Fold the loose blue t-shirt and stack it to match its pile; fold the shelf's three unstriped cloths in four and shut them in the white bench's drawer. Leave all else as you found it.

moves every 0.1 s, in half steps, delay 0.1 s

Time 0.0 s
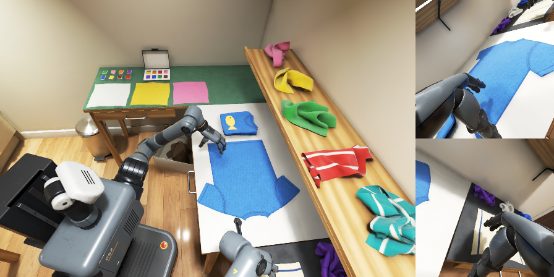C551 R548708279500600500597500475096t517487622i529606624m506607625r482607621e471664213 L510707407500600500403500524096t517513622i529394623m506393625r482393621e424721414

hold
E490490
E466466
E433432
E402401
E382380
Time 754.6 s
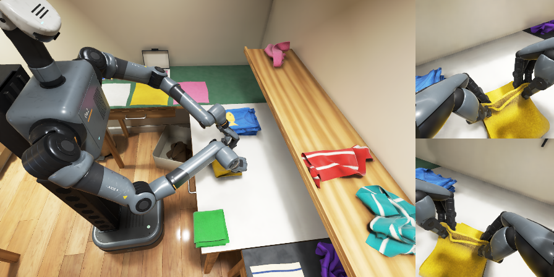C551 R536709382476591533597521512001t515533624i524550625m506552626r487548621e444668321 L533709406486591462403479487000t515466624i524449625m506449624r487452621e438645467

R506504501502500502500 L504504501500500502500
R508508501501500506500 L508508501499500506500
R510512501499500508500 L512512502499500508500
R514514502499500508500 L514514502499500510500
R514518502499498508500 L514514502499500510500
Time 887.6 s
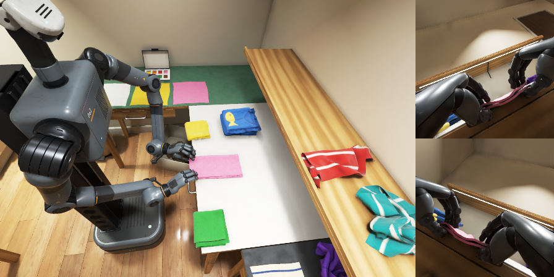C551 R486724376572548549549413513013t517529624i524558625m506561625r486558621e370679324 L484724400583548471450586499013t517470624i525441625m506439625r486439621e428656471

Rt500505500i499494500m500495500r501494500 L500496500t500494500i499507500m500505500r500505500
R498498500t500506500i499493499m500495500 L498496500498498500500t500494500i499507500m500505500r500505500
Rt500506500i499493499m500495500r500495500 Lt500493499i499508498m500506499r500505500
Rt500508499m500494500r500495500 Lt500491499m500506499r500505500
Rt500503499i500496499m500494499 L500500500t500495499i500504499m500506499r500505500
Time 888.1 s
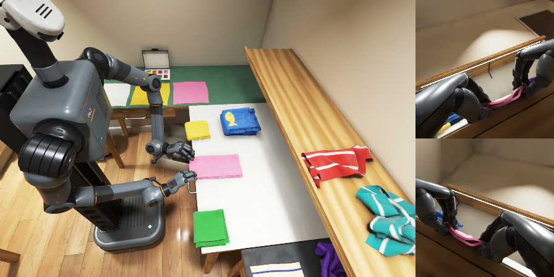C551 R486723376572548550549413512004t517533625i524553626m506555625r487551621e369679324 L483723400583548472450586498004t517467625i524448625m506445625r487447621e428656471

Rm500493499 Lm500507499r500505500
Rt502521494i499489496m500495497 Lt501486496i499508497m500504498
Rt504535486i498481492m500492495 Lt503471489i499516493m500507495
Rt506544478i498475488m500489493 Lt505459481i498524488m500510493
Rt506543478m500488493 Lt506456478i498527487m500513493
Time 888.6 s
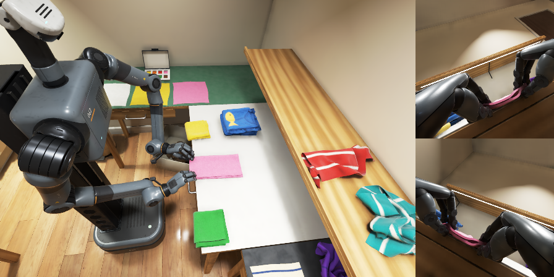C551 R486723376572548550549413512001t516534625i524552625m506553625r487548621e369679324 L483723400583548472450587498002t517466625i524448625m506447625r487452621e428656471

Ri498475487m500487493
Lt506458478
hold
hold
R502492498499500504500 L502494500499500504500
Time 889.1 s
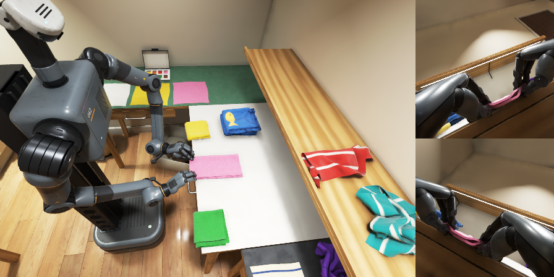C551 R486723376572548550549413512001t517535624i524552626m506553626r487548621e369679324 L483723400583548472450587498001t516465625i524448625m506447625r487452621e428656471

R504482499499500508500 L502486500499500508500
R504478501499498510500 L504480501499498510500
R506478501498496512500 L506478501499498510500
R508476501498496512500 L506478499498498512500
R508474499498498512500 L508476499498498512500
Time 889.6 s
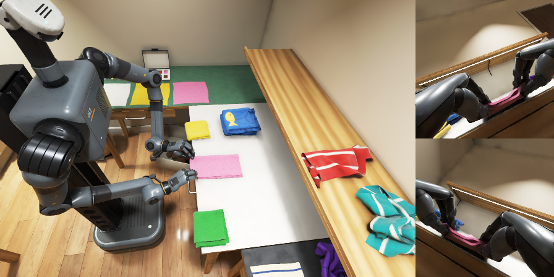C551 R487718376566555551557419514001t516535624i524552625m506553626r487548621e367678321 L484718400579555472442581496001t516465625i524448625m506447625r487452621e429651475

R510474499498498514500 L510476499498498514500
R512474500500498514500 L512476502498498514500
R514472500500498516500 L514474502498498516500
R514472500498496516500 L516472500498498516500
R518472501498496516500 L516474500498498516500e510466516
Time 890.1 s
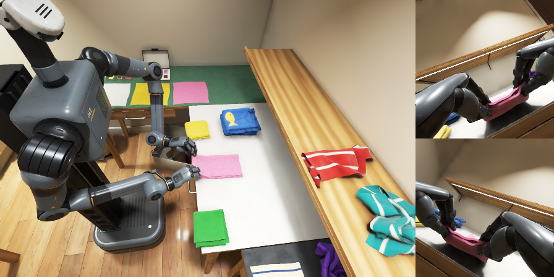C551 R490711376556565551567428517001t516535624i524552625m506553625r487548621e369678315 L488711400571565472431572493001t516465625i524449625m506447625r487452621e430644481

R520470501497498518500 L518472501497500518500
R524470501497498518500 L522472501497502518500
R526470502499498518500 L528472502497502518500
R530472504499498520500 L532472503499500520500
R532474503497496520500 L534474503499500520500
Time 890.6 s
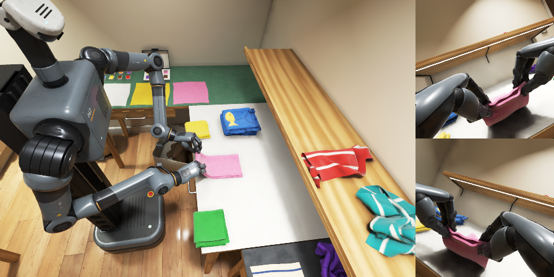C551 R497704377543575551579442520001t516535624i524552625m506552625r487548621e379680307 L494704401558576470419559492001t516465625i524449625m506448625r487452621e432633485

R532478503497498520500 L534478503497502520500e509460507
R534482503497500520500 L534482503497502520500e512460504
R536484503497500520500 L534486503499500520500e512464502
R536486501497500520500 L536488505499500520500e512468498
R538488503497502520500 L538488503499500520500
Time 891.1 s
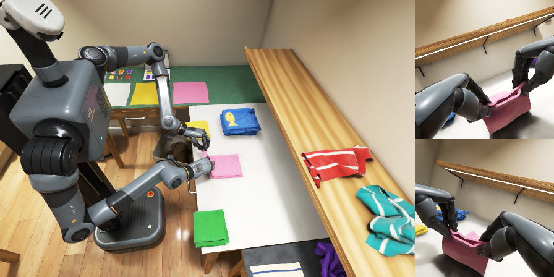C551 R506700378527583549588458522001t516535624i524551625m506552625r487548621e397681301 L503700401542585468410542492001t516466625i524449625m506448625r487452621e435623486

R538490503497502520500 L540488504499500520500
R538492503497500520500 L540490504497502520500
R538494503495500521500 L538494503497502520500
R536496503495502520500 L536498503499500520500
R534500501495504518500 L534500503499500520500e521468483
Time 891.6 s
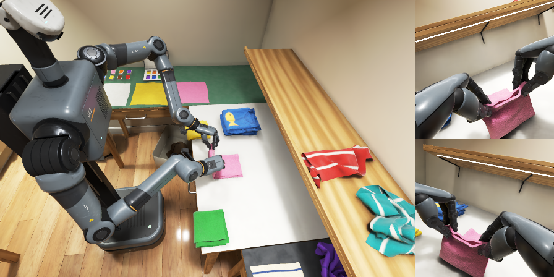C551 R516698379511588546595477522000t516535624i524551625m506552625r487548621e414679302 L513699402525591466403524492001t516466625i524449625m506448625r487452621e439616484

R532504503495504520500 L534502505499500518500e526470475
R532506503495504520500 L532506503499500518500
R532510503494504517500 L532508503499500518500
R530512502494504515500 L532512505499500518500
R528512504496504516500 L530512502499500518500
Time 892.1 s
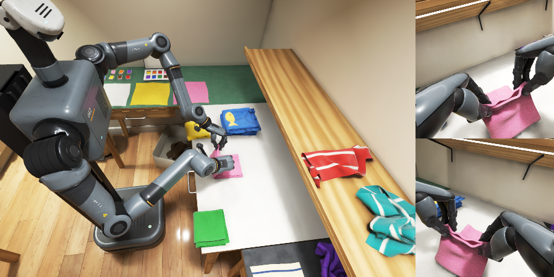C551 R524701379497591541598495519000t515535624i524551625m506552625r487548621e427676306 L522701403508593464400506492001t516466625i524449625m506448625r487452621e445610477

R528512502496504516500 L528512502500500516500
R528512502496504516500 L528510504500498516500
R526512502496504516500 L526512504500498516500
R524514501494504513500 L524514501500500514500
R522514503496502512500 L522516503500500512500
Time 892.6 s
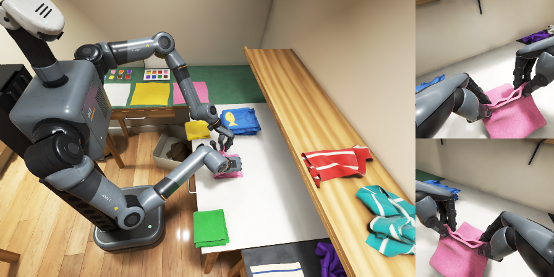C551 R531705380485592537598510515000t515536624i524551625m506552625r487548621e438672312 L529705403494593463401490492000t515466625i524450625m506448625r487452621e452604466

R520514503496502512500 L522514503500500512500
R518514501496502512500 L520512501498500512500
R516514500497502510500 L518514501501500510500
R514512502497502508500 L516510502501500508500
R508506501497502504500 L512502502
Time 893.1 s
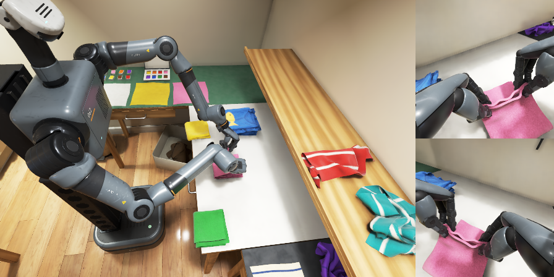C551 R536708380477591535597520512000t515536624i524551625m506552625r487548621e444669316 L533709404484591462402480492000t515466625i524450625m506448625r487452621e457599450

hold
hold
hold
hold
hold
L498502500
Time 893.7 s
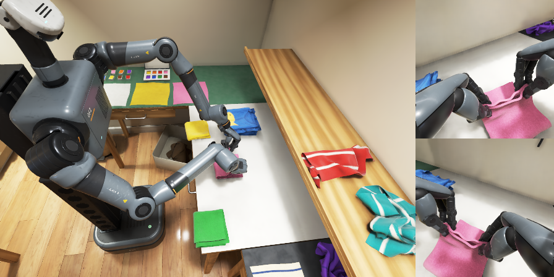C551 R536709381477591535597521512000t515536624i524551625m506552625r487548621e445668316 L534709404484591462402480492000t515466625i524450625m506448625r487452621e458599448

hold
L498500500
hold
hold
hold
hold
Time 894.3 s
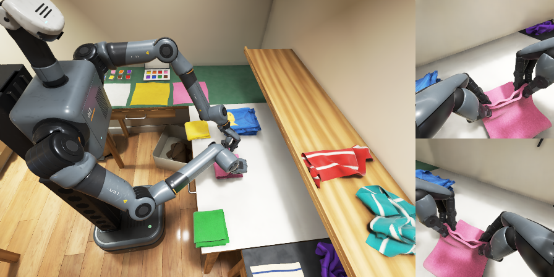C551 R536709380477591535597521512000t515536624i524551625m506552625r487548621e445668316 L534709404484591462402480492000t515466625i524450625m506448625r487452621e458599449

Le499504508
hold
L500502500e498510512
R504502501499500504500 L506502501500500502500e501502492
R508506501499502506500 L508506499501500506500e504500474
